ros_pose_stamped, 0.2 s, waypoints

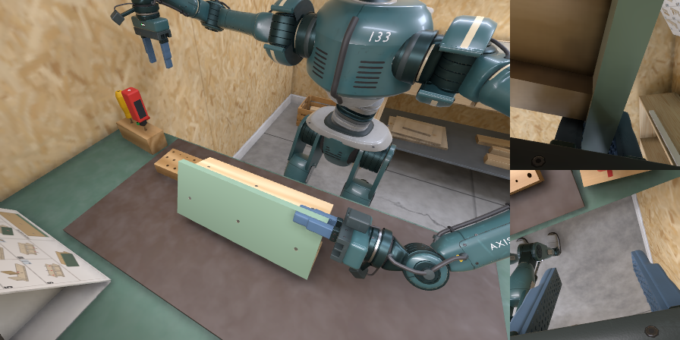R 315 -521 1141, 1 -1 -100, 5 -100 1, 70. L 475 107 1031, 16 -99 0, 93 15 35, 18. Base. Camera 750 218 1429, -55 -46 -70, -62 78 -2
right_pose: {position: {x: 0.3149, y: -0.5213, z: 1.1409}, orientation: {x: 1.000, y: 0.023, z: 0.005, w: 0.003}}
right_gripper: {position: 0.0698}
left_pose: {position: {x: 0.4753, y: 0.1070, z: 1.0311}, orientation: {x: 0.545, y: 0.449, z: -0.357, w: 0.611}}
left_gripper: {position: 0.0179}
base: {forward: 0.0000, left: 0.0000, turn_left: 0.000}

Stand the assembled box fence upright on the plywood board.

right_pose: {position: {x: 0.3144, y: -0.5210, z: 1.1417}, orientation: {x: 1.000, y: 0.024, z: 0.005, w: 0.003}}
left_pose: {position: {x: 0.5016, y: 0.1135, z: 1.0221}, orientation: {x: 0.506, y: 0.493, z: -0.402, w: 0.582}}
left_gripper: {position: 0.0000}
base: {forward: -0.0001, left: 0.0001, turn_left: 0.000}
